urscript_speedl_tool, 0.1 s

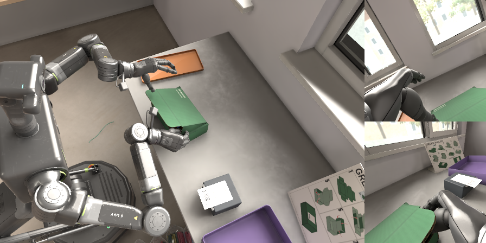R 21 954 491, 43 68 60, 82 -3 -56, 0, tips 17 36 125, 21 52 124, 4 51 124, -12 50 121, -27 51 109. L -65 826 661, 56 83 4, -75 52 -42, 96, tips 15 12 123, 21 -105 124, 4 -106 125, -12 -107 121, -28 -105 102. Base. Camera 1817, 1 87 50, 100 -1 0

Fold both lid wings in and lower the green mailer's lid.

speedl(in_tool([0.000, 0.000, 0.000, 0.00, 0.00, 0.00]), a=5) # right
rq_move(255) # right
set_thumb([0.000, 0.000, 0.000]) # right
set_index([0.000, 0.000, 0.000]) # right
set_middle([0.000, 0.000, 0.000]) # right
set_ring([0.000, 0.000, 0.000]) # right
set_little([0.000, 0.000, 0.000]) # right
speedl(in_tool([0.172, -0.064, 0.064, -0.10, -0.16, 0.84]), a=5) # left
rq_move(1) # left
set_thumb([0.000, 0.000, 0.000]) # left
set_index([0.000, 0.000, 0.000]) # left
set_middle([0.000, 0.000, 0.000]) # left
set_ring([0.000, 0.000, 0.000]) # left
set_little([0.000, 0.000, 0.000]) # left
set_base([0.000, 0.000, 0.00])
